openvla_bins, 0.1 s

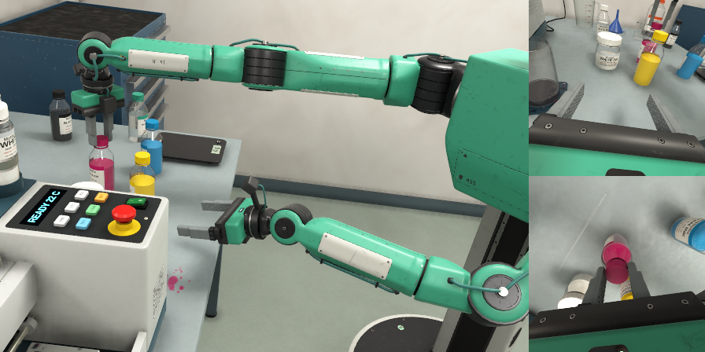R -390 -91 1153, -11 88 47, 60 -32 74, 33. L -141 87 1005, -93 -3 37, 34 -41 84, 96. Camera 650, 11 -88 -46

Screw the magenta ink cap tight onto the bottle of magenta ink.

127 128 128 123 164 147 0 128 128 128 128 128 128 222
